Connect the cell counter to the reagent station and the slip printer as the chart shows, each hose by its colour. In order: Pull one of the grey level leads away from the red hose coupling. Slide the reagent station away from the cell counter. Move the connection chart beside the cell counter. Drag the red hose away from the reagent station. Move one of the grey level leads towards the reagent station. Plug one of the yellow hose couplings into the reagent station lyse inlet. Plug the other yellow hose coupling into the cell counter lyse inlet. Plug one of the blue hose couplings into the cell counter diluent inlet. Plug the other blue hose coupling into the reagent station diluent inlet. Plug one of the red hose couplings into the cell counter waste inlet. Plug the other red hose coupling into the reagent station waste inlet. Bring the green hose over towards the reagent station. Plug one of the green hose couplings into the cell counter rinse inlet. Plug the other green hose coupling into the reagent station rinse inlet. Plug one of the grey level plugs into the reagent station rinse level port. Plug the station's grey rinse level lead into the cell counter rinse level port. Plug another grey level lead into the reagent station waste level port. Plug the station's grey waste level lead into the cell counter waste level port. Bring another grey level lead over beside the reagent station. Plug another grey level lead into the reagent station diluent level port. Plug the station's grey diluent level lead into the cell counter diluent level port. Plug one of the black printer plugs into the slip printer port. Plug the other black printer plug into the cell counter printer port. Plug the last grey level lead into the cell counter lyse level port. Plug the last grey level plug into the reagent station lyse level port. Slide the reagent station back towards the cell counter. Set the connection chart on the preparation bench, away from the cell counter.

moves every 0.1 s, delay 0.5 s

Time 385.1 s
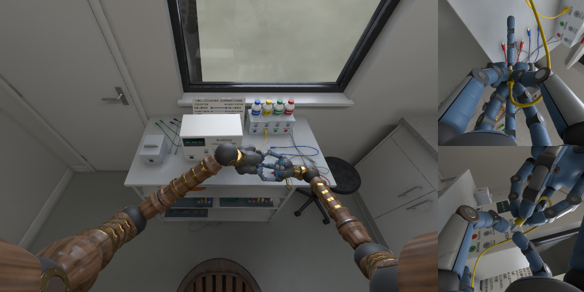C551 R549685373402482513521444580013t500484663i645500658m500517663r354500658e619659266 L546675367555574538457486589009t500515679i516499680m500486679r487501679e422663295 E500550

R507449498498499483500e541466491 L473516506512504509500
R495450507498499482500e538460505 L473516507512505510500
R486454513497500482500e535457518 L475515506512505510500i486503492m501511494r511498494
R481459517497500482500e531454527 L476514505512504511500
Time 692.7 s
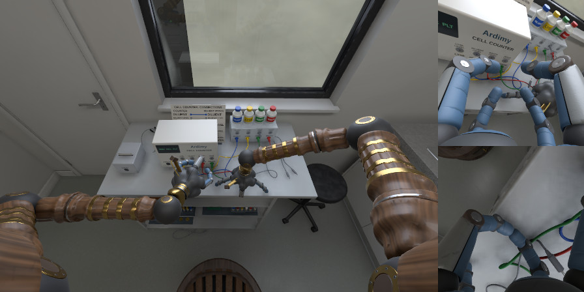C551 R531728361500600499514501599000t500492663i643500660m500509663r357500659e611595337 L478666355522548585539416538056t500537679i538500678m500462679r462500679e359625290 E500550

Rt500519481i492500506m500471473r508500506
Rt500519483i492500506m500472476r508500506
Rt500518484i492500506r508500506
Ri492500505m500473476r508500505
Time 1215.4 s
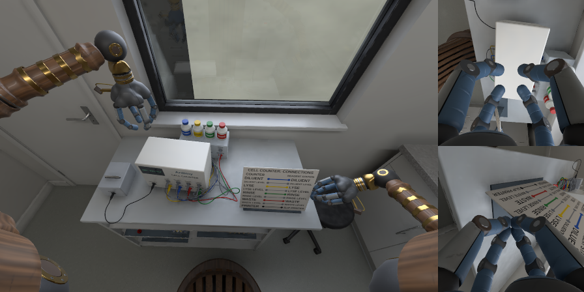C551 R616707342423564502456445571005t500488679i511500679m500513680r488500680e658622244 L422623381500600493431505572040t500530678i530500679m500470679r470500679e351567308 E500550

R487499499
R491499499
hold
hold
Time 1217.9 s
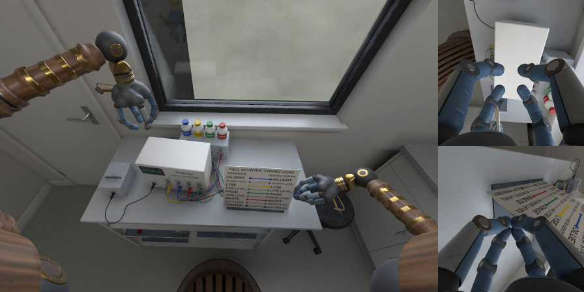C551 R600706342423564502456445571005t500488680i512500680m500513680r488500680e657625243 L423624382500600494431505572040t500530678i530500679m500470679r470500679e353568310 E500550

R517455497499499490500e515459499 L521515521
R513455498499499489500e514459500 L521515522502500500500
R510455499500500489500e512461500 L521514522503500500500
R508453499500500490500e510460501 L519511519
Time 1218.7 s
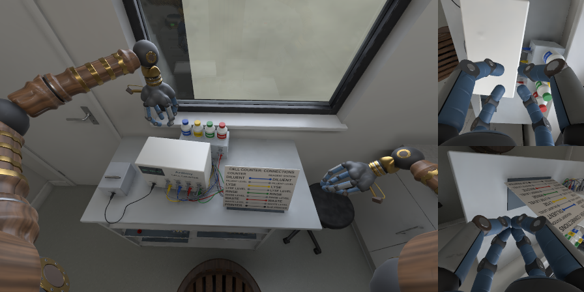C551 R623676341442581501444458572005t500488680i512500680m500513680r488500680e670594238 L441636401499600497431501572040t500530678i530500679m500470679r470500679e371572328 E500550

R500495499
hold
hold
L498499499
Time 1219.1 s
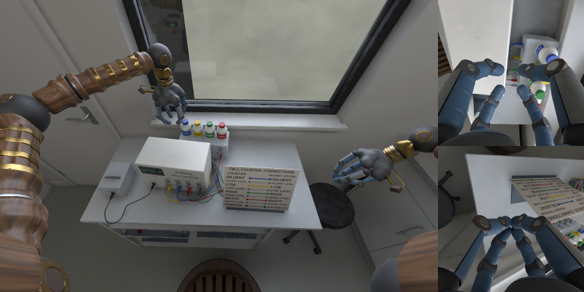C551 R626660341453588501439466572005t500488680i512500680m500513680r488500680e672580237 L447640408499600499431500572040t500530678i530500679m500470679r470500679e376574332 E500550

hold
L498499499
L498499499
hold
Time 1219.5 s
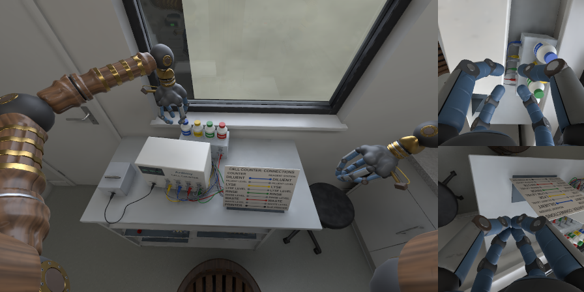C551 R626658341453588501439467572005t500488680i512500680m500513680r488500680e672580237 L448641408499600500431500572040t500530678i530500679m500470679r470500679e377574332 E500550

hold
Rt500492499i512500501m500512501r488500501
Rt500484499
Rt500484499i512500501m500512501r488500501
Rt500482499i512500500m500512500r488500500
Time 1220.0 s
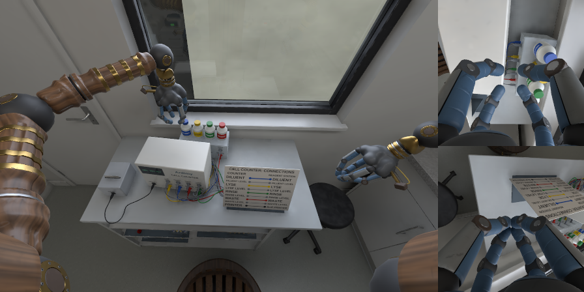C551 R626658341453588501439467572005t500488680i512500680m500513680r488500680e672580237 L448641409499600500431500572040t500530678i530500679m500470679r470500679e377574332 E500550

Rt500478500i512500500m500512499r488500500
Ri512500499m500512499r488500499
Ri511500499m500511499r489500499
Ri512500499m500513499r488500498
Ri513500500m500512499r488500499
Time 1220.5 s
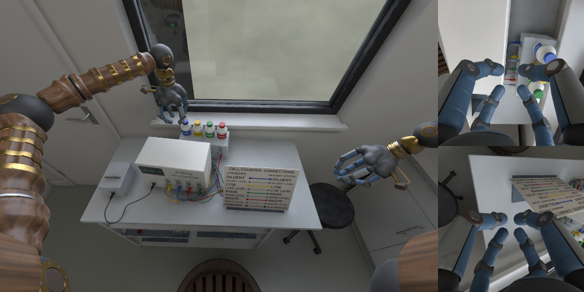C551 R626658341453588501439467572031t500473678i523500680m500524681r476500681e672580237 L448641409499600500431500572040t500530678i530500679m500470679r470500679e377574332 E500550

hold
hold
L492496490
L484491481
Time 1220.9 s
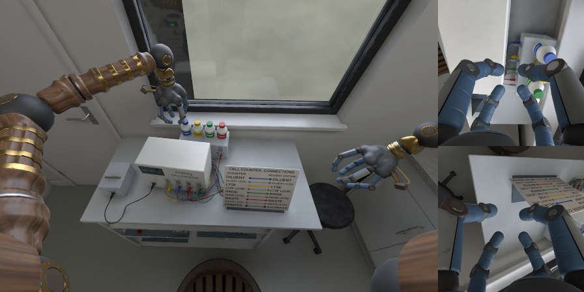C551 R626658341453588501439467572064t500453679i536500679m500537679r463500679e672580237 L448641409499600500431500572040t500530678i530500679m500470679r470500679e377574332 E500550

R498498499500500499500 L475487472499500499500
R498498498 L470484465e471493477
L468483462498500500500
L469483462498500500500
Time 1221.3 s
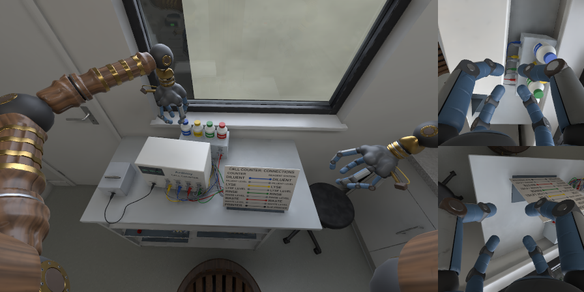C551 R626658341453588501439467572074t500453679i547500679m500547679r453500679e672580237 L448640408499600500431500572040t500530678i530500679m500470679r470500679e375574331 E500550

L470484462497500500500
L469484462497500500500e474494471
Re500500505 L468483463497500500500e475492469
L469483463e477490469
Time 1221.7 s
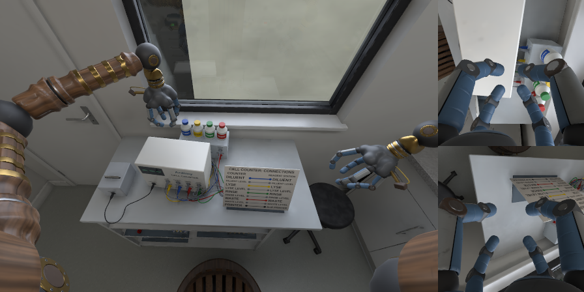C551 R626658341454589501439467572075t500453679i547500679m500548679r453500679e672580237 L437635396500600499431500572040t500530678i530500679m500470679r470500679e362571320 E500550

L472485467497500499500e480477470
L476489471e483476472
L482489478498500500500e488484479
L488493485
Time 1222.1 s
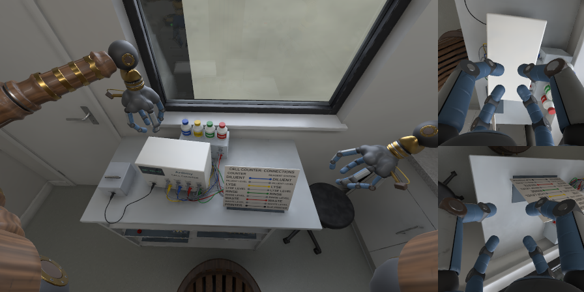C551 R626657341454589501439467572075t500453679i547500679m500548679r453500679e672579237 L424627379499600497430502572040t500530678i530500679m500470679r470500679e349568306 E500550

L494497492
L497499497
hold
R499499499
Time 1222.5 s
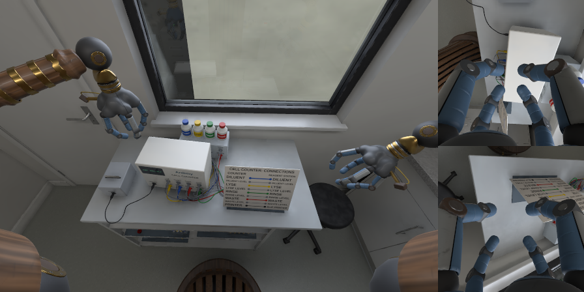C551 R626658341454589501439467572075t500453679i547500679m500548679r453500679e673580238 L414622366500600495431504572040t500530678i530500679m500470679r470500679e342561293 E500550

hold
hold
L500500498
hold
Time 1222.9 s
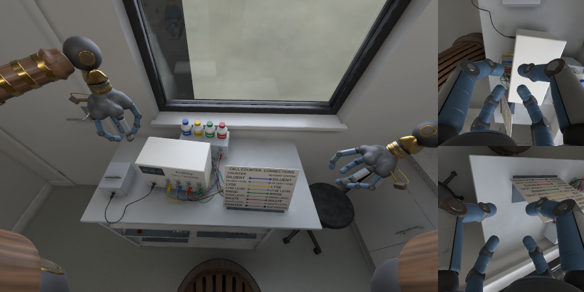C551 R626658341454589501439467572075t500453679i547500679m500548679r453500679e672580238 L411621363500600494431504572040t500530678i530500679m500470679r470500679e341561291 E500550

hold
hold
hold
hold
hold
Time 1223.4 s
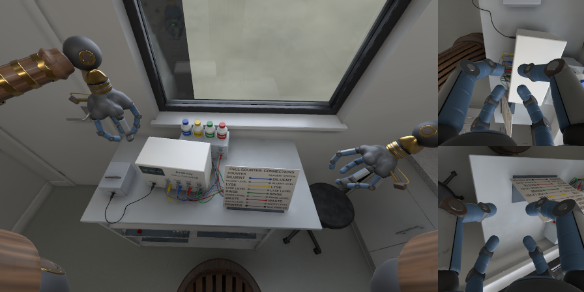C551 R626658341454589501439467572075t500453679i547500679m500548679r453500679e672580238 L411621363500600494431505572040t500530678i530500679m500470679r470500679e341561291 E500550

hold
hold
hold
hold
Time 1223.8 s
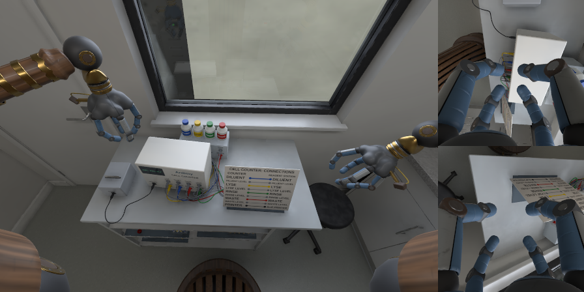C551 R626658341454589501439467572075t500453679i547500679m500548679r453500679e672580238 L411621363500600494431505572040t500530678i530500679m500470679r470500679e341561291 E500550

hold
hold
hold
hold
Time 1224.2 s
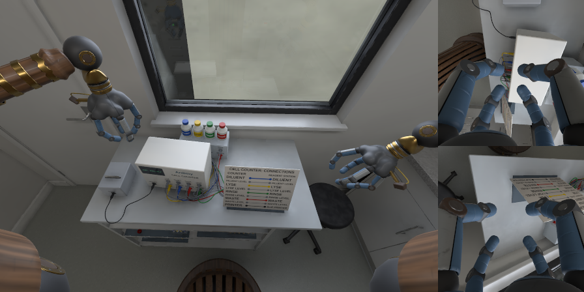C551 R626658341454589501439467572075t500453679i547500679m500548679r453500679e672580238 L411621363500600494430505572040t500530678i530500679m500470679r470500679e341561291 E500550

done
